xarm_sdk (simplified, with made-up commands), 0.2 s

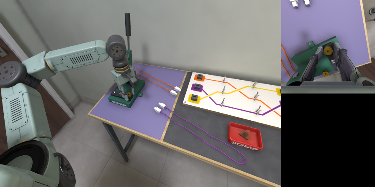R 638 -106 865, 0 0 -100, -76 65 0, 33. Camera 203 -301 1328, 67 21 -71, 18 -98 -11
arm.set_servo_cartesian([638.0, -105.9, 865.4, 180.0, 0.1, -130.4])
arm.set_gripper_position(232)

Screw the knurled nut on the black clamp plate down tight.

arm.set_servo_cartesian([638.5, -105.6, 865.4, 179.9, 0.1, -102.1])
arm.set_gripper_position(280)
